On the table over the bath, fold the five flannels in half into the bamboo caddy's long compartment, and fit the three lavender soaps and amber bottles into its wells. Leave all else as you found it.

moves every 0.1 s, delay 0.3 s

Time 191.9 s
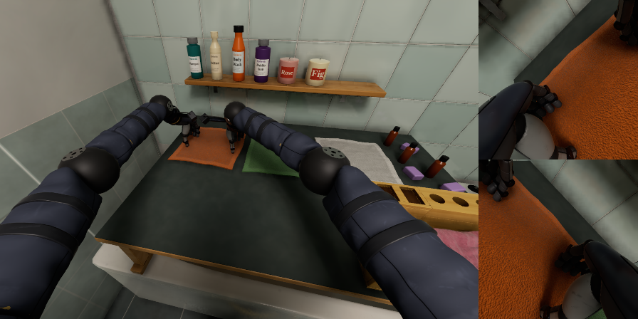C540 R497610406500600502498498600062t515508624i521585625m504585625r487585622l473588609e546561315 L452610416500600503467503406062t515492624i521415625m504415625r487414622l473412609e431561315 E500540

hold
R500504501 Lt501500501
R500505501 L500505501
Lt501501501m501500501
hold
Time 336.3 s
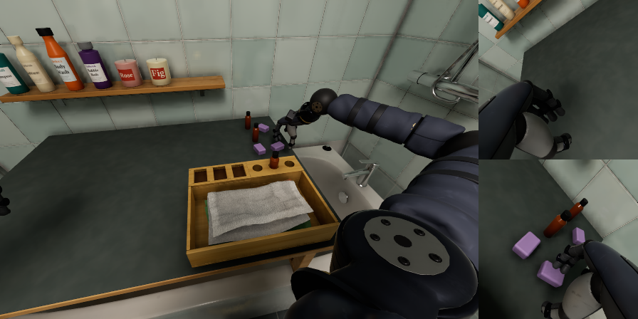C540 R546599397500600500449500586051t515514625i524580626m506580625r490540566l478539560e612552316 L401566291500600500543500410026t514474624i521432625m504432625r487432622l472430609e376536198 E461540

R496506510
R498505508500500500500
R499504505
hold
hold
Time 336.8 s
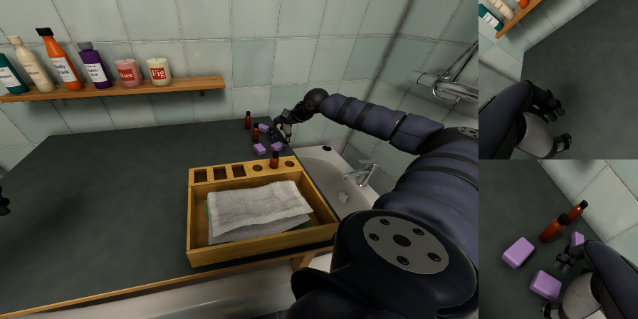C540 R544602403500600500448500585051t515514625i524580626m506580625r490540566l478539560e608553321 L401566291500600500543500410026t514474624i521432625m504432625r487432622l472430609e376536198 E461540

R500500500
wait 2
R500501500
R500502500i500499500m500499500
R500505500
R500506500t500501500m499500500
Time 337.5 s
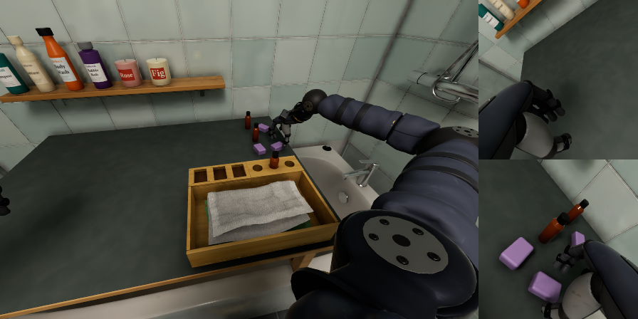C540 R544603404500600500448500585051t515514625i524580626m506580625r490540566l478539560e608553321 L401566291500600500543500410026t514474624i521432625m504432625r487432622l472430609e376536198 E461540

R500508499501500501500t500506500i499498500m500498500l500500499
R500508499t500502500i500498500l501500500
R500508500501499500500t500504500i500497500m500497500
R500507500501499500500t500499500i500499500m500499500
R500505500
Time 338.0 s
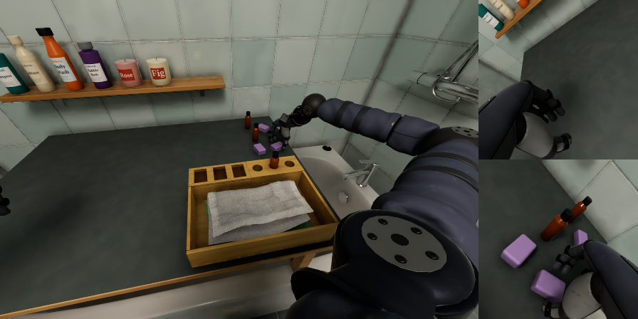C540 R544606404499600501448498585046t515517625i524578626m506578625r490540566l479539559e608553321 L401566291500600500543500410026t514474624i521432625m504432625r487432622l472430609e376536198 E461540

R500503500
hold
hold
R500500500
hold
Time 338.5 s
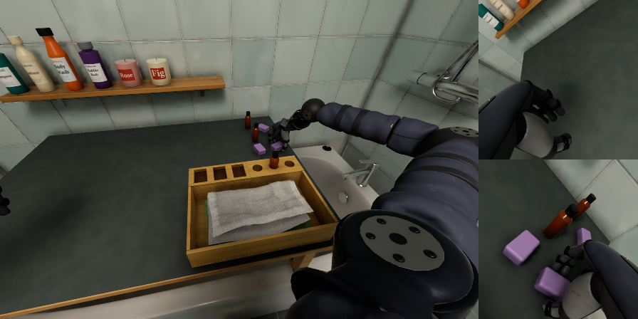C540 R544609404499600502447498585046t515516625i524577626m506577625r490540566l479539559e608553321 L401566291500600500543500410026t514474624i521432625m504432625r487432622l472430609e376536198 E461540

Rt500504500i500495500m500496500
Rt500505500m500495500
Rt500505500i500494500m500495500
Rt500505500i500494500m500495500
Rt500505500i500494500m500495500
Rt500505500i500494500m500495500
Rt500503499i500498499m500499500
Rt501509498i499496499m500498499r500500499l500500499
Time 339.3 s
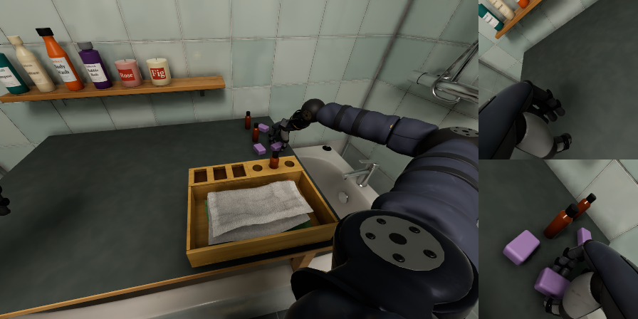C540 R544609404499600502447498585033t515522625i524569626m506570625r490540566l479539559e608553321 L401566291500600500543500410026t514474624i521432625m504432625r487432622l472430609e376536198 E461540

Rt501514496i499494498m500496498r500500497l500500497
Rt502516496i499492498m500494498
Rr500500497l501500497
Ri499491498m500493498r500500497
Rl500500498
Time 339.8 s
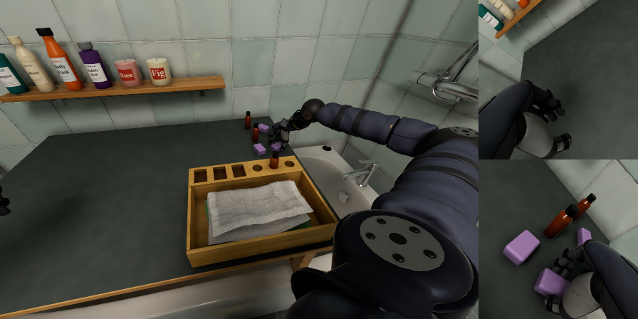C540 R544609404499600502447498585030t515524624i524568626m506569625r490540564l479539558e608553321 L401566291500600500543500410026t514474624i521432625m504432625r487432622l472430609e376536198 E461540

Rt501515497r500500497l500500498
hold
Rr499501497l500501498
hold
R500499500
R500495500r500501499l500501499
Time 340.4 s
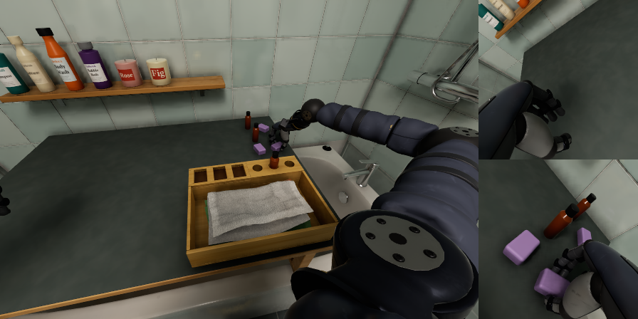C540 R544609404499600502447498585029t515524624i524568626m507569625r490541558l479540553e608553321 L401566291500600500543500410026t514474624i521432625m504432625r487432622l472430609e376536198 E461540

R500490500
R500484499
R500479499r500501499l500501499
R499474497500498500500
R497472493500496500500
R494473488500493501500
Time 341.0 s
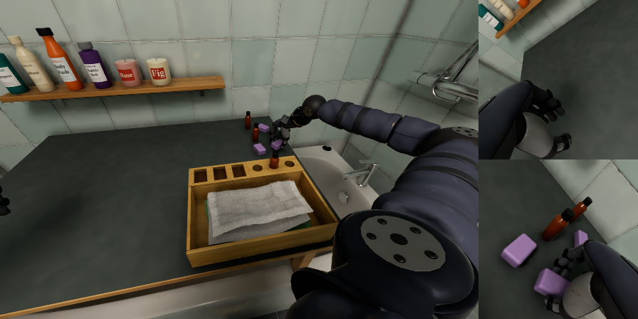C540 R544604404499600502447498585029t515524624i524568626m507569625r490542557l478541552e608553320 L401566291500600500543500410026t514474624i521432625m504432625r487432622l472430609e376536198 E461540

R491475484500490501500
R489479483500489500500
R488484483500488500500
R485488482499487500500
R482489481499486500500
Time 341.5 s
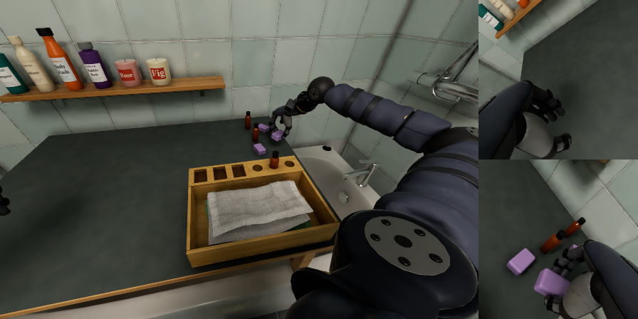C540 R541590398498600502437497578029t515524624i524568626m507569625r490542556l478542551e609552319 L401566291500600500543500410026t514474624i521432625m504432625r487432622l472430609e376536198 E461540

R479490480500485500500t503515497m499493498r500501500
R478492479500484500500
R478494478500484500500
R479497478500485500500
R480498478500486500500
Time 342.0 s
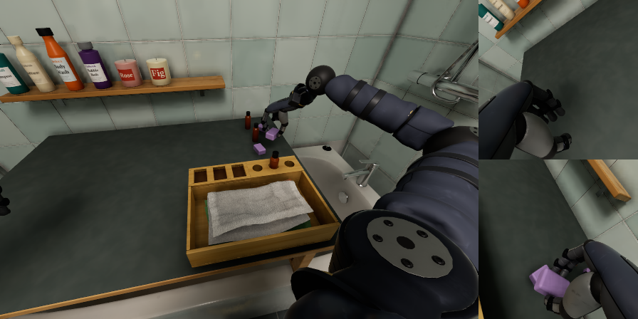C540 R531583388498600502419497559029t515524625i524568626m506568625r490543556l478542551e608552320 L401566291500600500543500410026t514474624i521432625m504432625r487432622l472430609e376536198 E461540

R481499478499486500500t501516496m500494498
R481500477499486500500
R481501477500486500500
R481501477500486501500
R482501476500486501500
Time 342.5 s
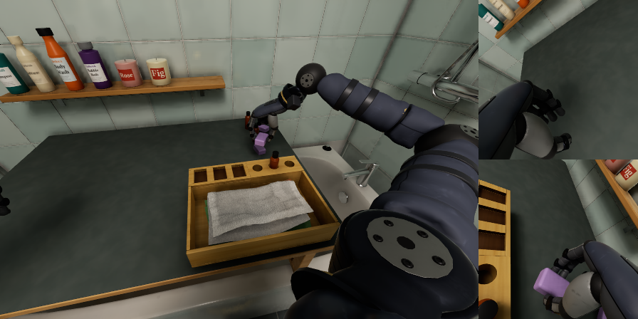C540 R520582375498600501406498534029t516524625i524568626m506568625r490543556l478542551e606553323 L401566291500600500543500410026t514474624i521432625m504432625r487432622l472430609e376536198 E461540

R482501476500486500500
R483501476500486500500
R483502474500485500500
R483504472500485500500
R487507478500488500500t500515496
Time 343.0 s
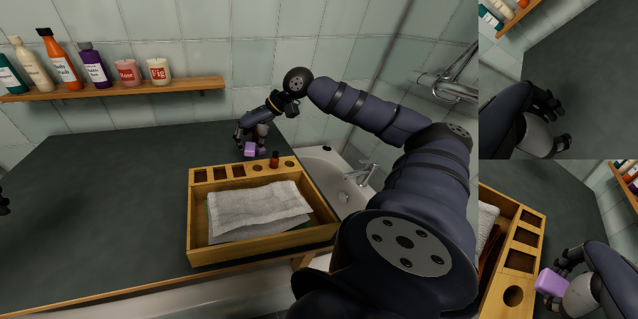C540 R510583362497600501400497507029t516524625i524568626m506568625r490543556l478542551e603554327 L401566291500600500543500410026t514474624i521432625m504432625r487432622l472430609e376536198 E461540

R492508486500493500500
R496510493500497500500
R499510498
R500506500
hold
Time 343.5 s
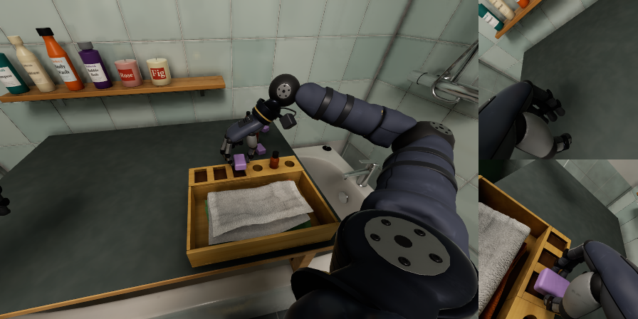C540 R503586351497600501401498486029t515524624i524568626m506568625r490543556l478542551e600555329 L401566291500600500543500410026t514474624i521432625m504432625r487432622l472430609e376536198 E461540

hold
hold
R500501500
R500502501500499500500
R500503501
R500504500
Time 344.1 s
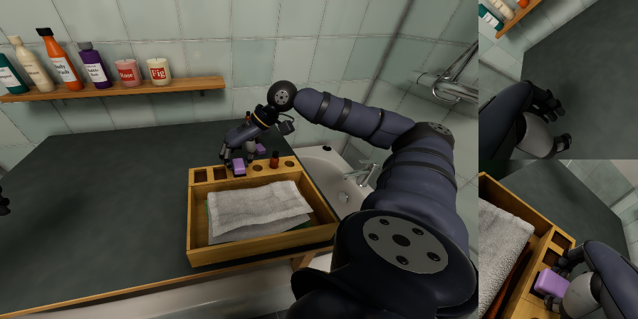C540 R503588351497600501401497486029t515524624i524567626m506568625r490543556l478542551e600555329 L401566291500600500543500410026t514474624i521432625m504432625r487432622l472430609e376536198 E461540

R500504500
R500503500
R500503500
R500504500
R500504500
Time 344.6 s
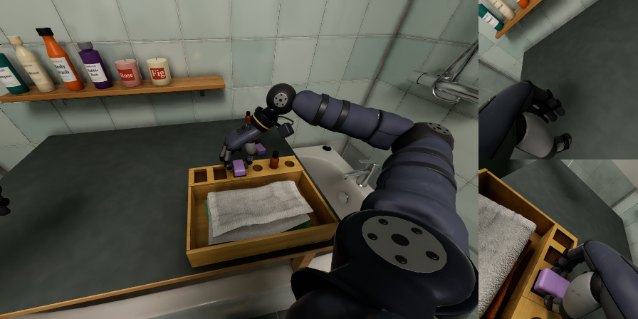C540 R503590351497600500401498485029t515524624i524567626m506568625r490543556l478542551e600555329 L401566291500600500543500410026t514474624i521432625m504432625r487432622l472430609e376536198 E461540

R500504500
R500505500
R500500500
hold
hold
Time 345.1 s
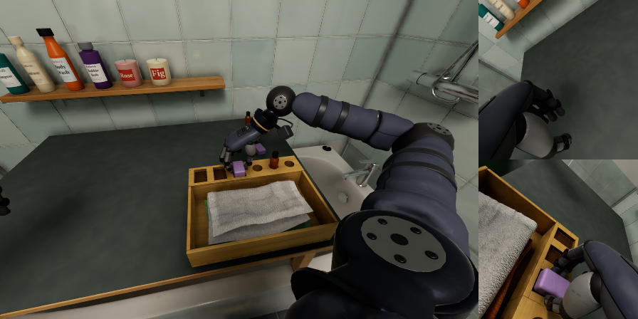C540 R503591352497600501401498485029t515524624i524567626m506568625r490543556l478542551e600555329 L401566291500600500543500410026t514474624i521432625m504432625r487432622l472430609e376536199 E461540

hold
hold
hold
Rt501509499i499496499m500496499
Rt500501500i500499500m500499500
R500499500t500499500i500501500m500501500
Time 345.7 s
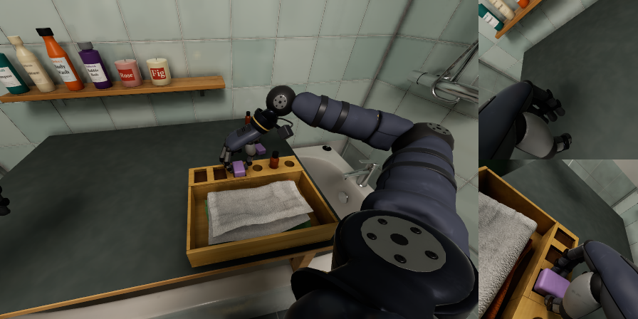C540 R503591351497600501401498485029t515524624i524567626m506568625r490543556l478542551e600555329 L401566291500600500543500410026t514474624i521432625m504432625r487432622l472430609e376536198 E461540

Rt500498500i500503500m500503500
Rt500497500i500504500m500504500
Rt500494500i500508500m500507500r500499502l500499501
Rt500496500m500505500r500498503l501498503
Rr500497504l501498506
Rt501500500r500499506l500499503
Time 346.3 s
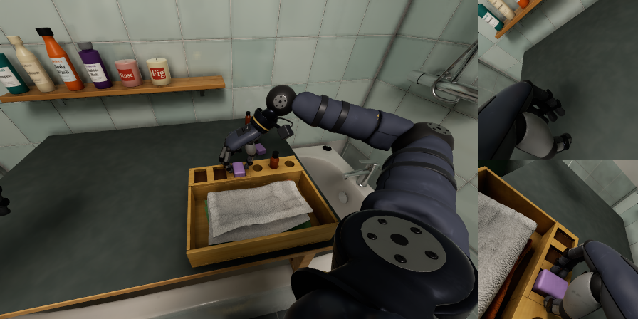C540 R503591351497600501401498485037t514520624i524572626m507572626r490543556l478542551e600555329 L401566291500600500543500410026t514474624i521432625m504432625r487432622l472430609e376536198 E461540

Rr500499505l500500502
Ri500499500r500500504l500500502
hold
Rr500500502
Rl500500502
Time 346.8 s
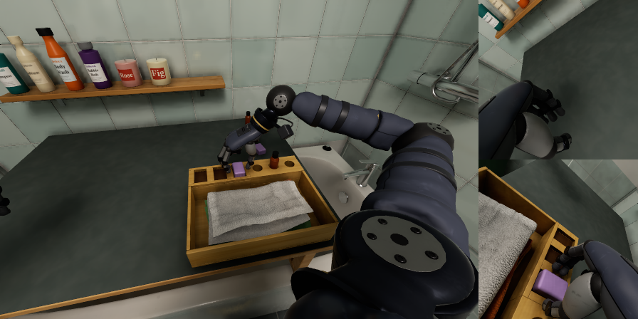C540 R503591351497600501401497485045t515517624i524577626m507576626r490540564l478540556e600555329 L401566291500600500543500410026t514474624i521432625m504432625r487432622l472430609e376536198 E461540

hold
R500498500
R500493500l501499501
R500487500t500499500i500501500m500501500
R500482502
R501481509499504500500
R503484520499511499500
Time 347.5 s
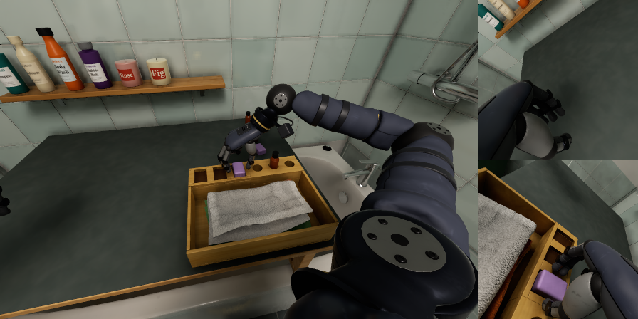C540 R503589351497600501401498485045t515517624i524576626m507576626r490540566l479539560e600555329 L401566291500600500543500410026t514474624i521432625m504432625r487432622l472430609e376536198 E461540

R504488528499515499500
R506493529499515499500
R507497529500515499500t500499500i500501500m500501500
R508498530501515499500
R509498531500515499500
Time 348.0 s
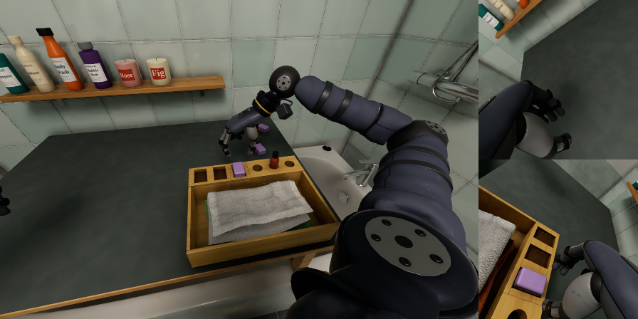C540 R504581361498600499400498502046t515516624i524577626m507577626r490540566l479539560e598555331 L401566291500600500543500410026t514474624i521432625m504432625r487432622l472430609e376536198 E461540

R510499531500516499500
R510499531501516500500
R510499531501515500500
R510500530500514499500
R510500530500514499500
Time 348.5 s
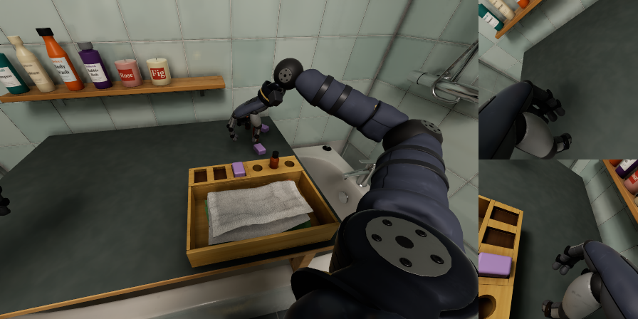C540 R509580376500600499404500528048t515516624i524578626m507578626r490540566l479539560e597555332 L401566291500600500543500410026t514474624i521432625m504432625r487432622l472430609e376536198 E461540

R510501531501514500500
R510501531501514500500
R510502530501514500500
R510503530501514500500
R510504530500514500500e491499507
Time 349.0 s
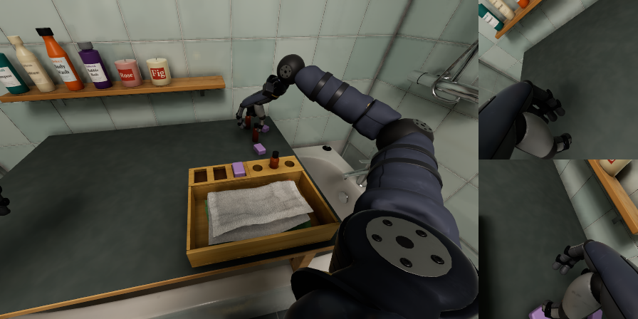C540 R515580395500600499417500555048t515516624i524578626m507578626r490540566l479539560e593556335 L401566291500600500543500410026t514474624i521432625m504432625r487432622l472430609e376536198 E461540

R509504529500513500500e490499507
R507506526501511500500e490500507
R505509522501509499500e491501506
R504510518500507499500
R502509512500504500500
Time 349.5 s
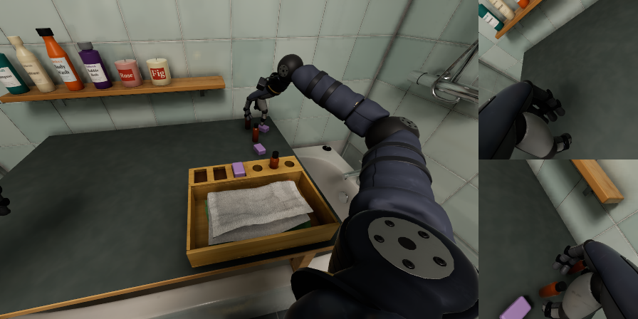C540 R520582410499600499432500573048t515516624i524578626m507578626r490540566l479539560e589556337 L401566291500600500543500410026t514474624i521432625m504432625r487432622l472430609e376536198 E461540

R502507507501503500500
hold
R500501500500500500500
hold
hold
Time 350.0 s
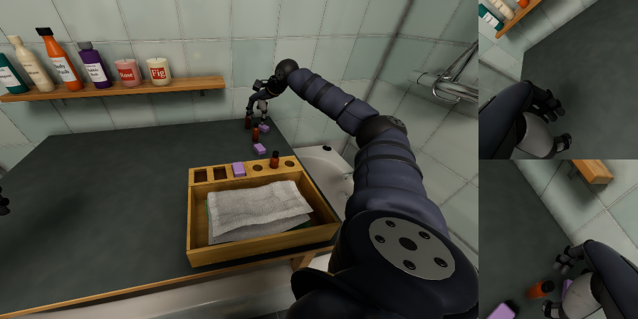C540 R522587418500600500441500581048t515516624i524578626m507578626r490540566l479539560e586557339 L401566291500600500543500410026t514474624i521432625m504432625r487432622l472430609e376536198 E461540

R500501500
R500504500
R500507500
R500509500t500502500i500498500m500499500
R500511500t500501500i500499500
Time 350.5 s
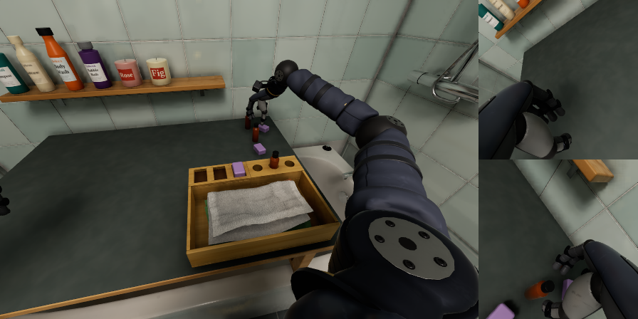C540 R522587419500600500441500581048t515516624i524578626m507578626r490540566l479539560e586557340 L401566291500600500543500410026t514474624i521432625m504432625r487432622l472430609e376536198 E461540

R500513500t500501500i500499500
R500513500t500506499i500497499m500497499r500500499l500501499
R500513500t500501500i500498500m500499500r499500500l500501500
R501512500501501500500t500504500i500497500m500497500r500500499l500500499
R501510500t500499500i499500500m499500500r500500501l500499500
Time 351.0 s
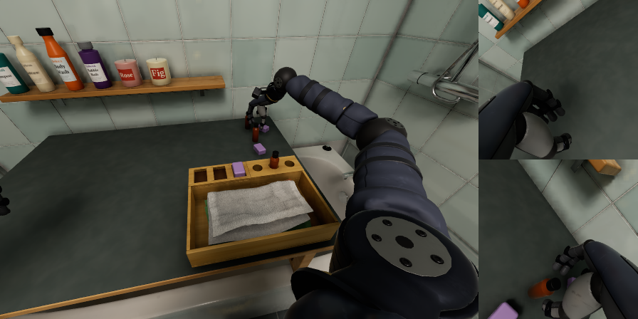C540 R522592419500600499441500581046t515517624i524577626m507577626r490540566l479539560e586558339 L401566291500600500543500410026t514474624i521432625m504432625r487432622l472430609e376536198 E461540

R500508500i500500499m500499500
R499506500t500499500i500501500l500500501
hold
hold
Rr500500499
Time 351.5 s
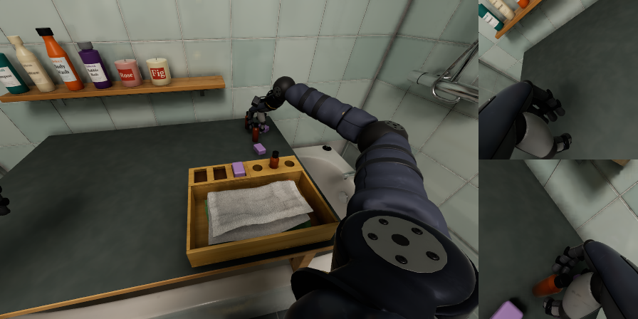C540 R522599419500600500442500581041t515519624i524574625m506575625r490540566l479539559e587560338 L401566291500600500543500410026t514474624i521432625m504432625r487432622l472430609e376536198 E461540

hold
Rt500504500i500496500m500496500
Rt500505500i500495500m500495500
Ri500495500m500495500
Rt500504500i500495500m500495500
Rt500503500i500495500m500495500
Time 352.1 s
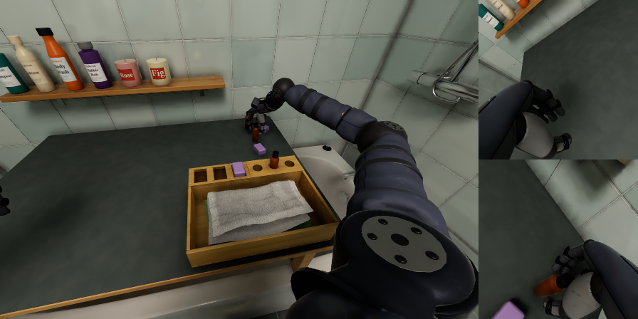C540 R522599419500600500442500581035t515522624i524572625m507571625r490540566l478539560e587560338 L401566291500600500543500410026t514474624i521432625m504432625r487432622l472430609e376536198 E461540

Rt500504500i500495500m500495500
Rt500504500i500495500m500495500
Rt500499500i500494500m500497500
Rt500503499i500498499
Rt501509498i499497499m500497498r500500499l500500498
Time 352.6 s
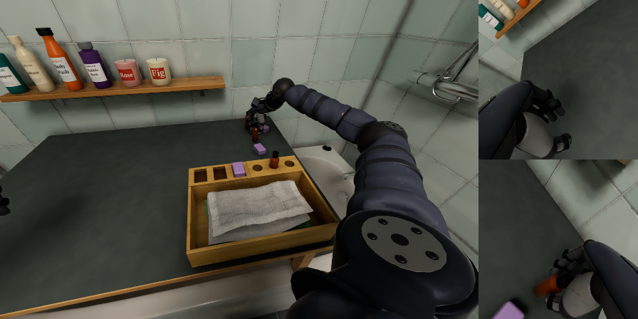C540 R522599419500600500442500581024t515526625i524565626m507565626r490540566l478539560e587560339 L401566291500600500543500410026t514474624i521432625m504432625r487432622l472430609e376536198 E461540

Rt501515496i499496498m499495497r500500497l501500497
hold
Rt501513497i499494498m500494498r500500497l501501497
Ri499493498r500500497
Rr500500497l500500498
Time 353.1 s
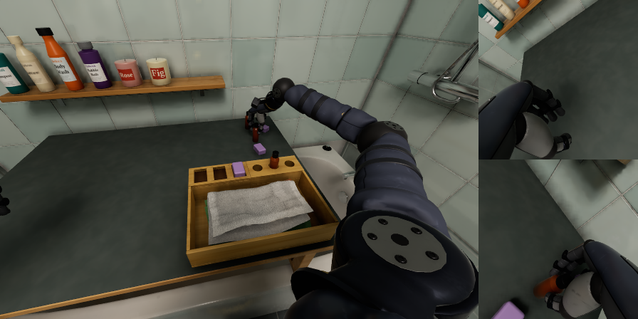C540 R522599419500600500442500581021t515528624i524564625m506564625r490540563l479539557e587560338 L401566291500600500543500410026t514474624i521432625m504432625r487432622l472430609e376536198 E461540

Rm499493498r500500497l500500498
Rl500500498
Rt501514496r500501497l500501498
Rm500493497l500501498
R500499500
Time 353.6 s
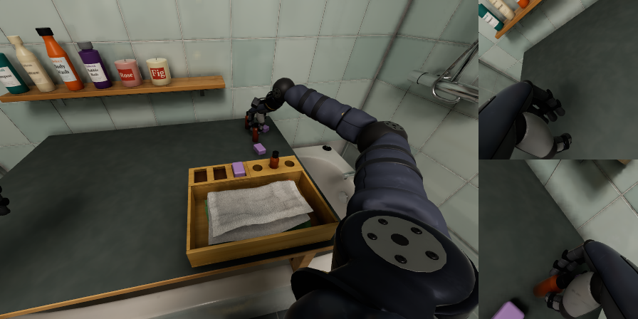C540 R522599419500600500442500581021t515528624i524563625m506563625r490540559l479540554e587560338 L401566291500600500543500410026t514474624i521432625m504432625r487432622l472430609e376536198 E461540

R500495500i499493498r499501499l500501499
R500490500
R500484500
R501479499r500502499
R503475495
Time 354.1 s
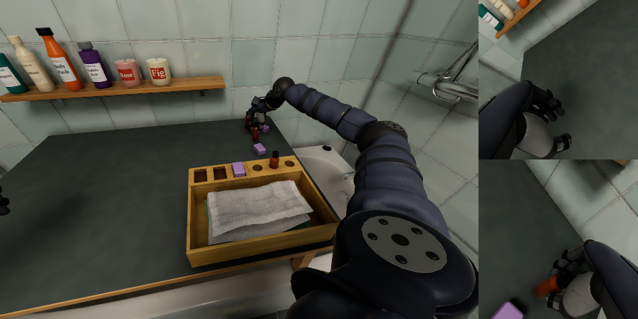C540 R522597419500600500442500581021t515528624i524563625m506563625r490541557l478541552e587559339 L401566291500600500543500410026t514474624i521432625m504432625r487432622l472430609e376536198 E461540

R504473491499500500500
R507475487
R509478483
R511483480
R511487479
